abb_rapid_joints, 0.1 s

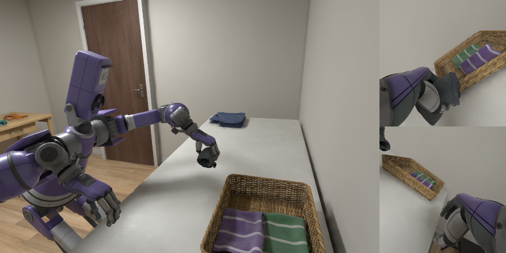R joints 151 90 -96 137 70 -73 50, 458 -297 968, 17 0 -99, 99 0 17, 47, tips 15 16 124, 21 77 125, 4 78 125, -12 78 121. L joints 133 41 -84 100 61 -79 62, 632 140 957, 9 0 -100, -100 -4 -9, 20, tips 15 -30 125, 21 -64 125, 4 -65 125, -13 -60 122. Torso joints 287. Base. Camera 886 -723 1393, -34 89 -30, 94 34 -5
T_ROB_R: MoveAbsJ [151.3,89.5,-95.5,136.8,70.2,-72.6,50.1], vmax, fine, tool0;
T_ROB_R: g_MoveTo 46.9;
T_ROB_R: Set_thumb [14.8,15.6,124.1];
T_ROB_R: Set_index [20.8,77.3,125.1];
T_ROB_R: Set_middle [4.3,77.7,124.9];
T_ROB_R: Set_ring [-12.3,78.0,121.5];
T_ROB_L: MoveAbsJ [132.8,41.4,-84.4,99.5,60.8,-78.9,62.0], vmax, fine, tool0;
T_ROB_L: g_MoveTo 20.2;
T_ROB_L: Set_thumb [14.7,-29.7,124.7];
T_ROB_L: Set_index [21.2,-64.4,125.1];
T_ROB_L: Set_middle [4.4,-65.4,125.0];
T_ROB_L: Set_ring [-12.9,-60.1,121.8];
Set_torso [287.3];
Set_base [0.0,0.0,0.0];

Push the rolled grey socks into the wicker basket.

T_ROB_R: MoveAbsJ [151.3,89.4,-95.5,136.8,70.2,-72.7,50.2], vmax, fine, tool0;
T_ROB_R: g_MoveTo 47.3;
T_ROB_R: Set_thumb [15.1,14.8,123.9];
T_ROB_R: Set_index [20.7,78.2,125.9];
T_ROB_R: Set_middle [4.6,78.0,125.0];
T_ROB_R: Set_ring [-12.3,78.1,121.4];
T_ROB_L: MoveAbsJ [132.8,41.5,-84.4,99.5,60.8,-78.8,61.9], vmax, fine, tool0;
T_ROB_L: g_MoveTo 19.0;
T_ROB_L: Set_thumb [14.4,-30.4,124.3];
T_ROB_L: Set_index [21.2,-63.7,124.9];
T_ROB_L: Set_middle [4.4,-65.2,125.0];
T_ROB_L: Set_ring [-12.9,-60.6,121.6];
Set_base [3.6,-1.0,0.0];
